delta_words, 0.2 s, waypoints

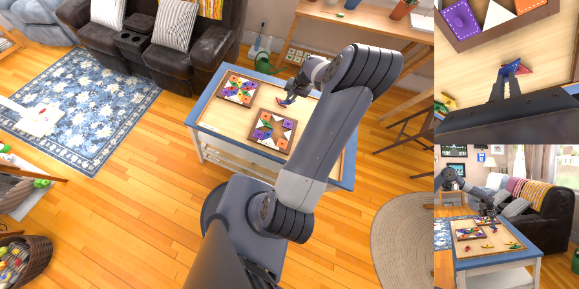R 393 618 542, 7 99 12, -89 0 46, 13. Base. Head 25 66. Camera 693, 0 91 41, 100 0 0

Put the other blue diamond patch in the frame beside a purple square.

R left 27 down 2 near 52 tipnear 1 ccw 13 close 13 B500500500 E500499
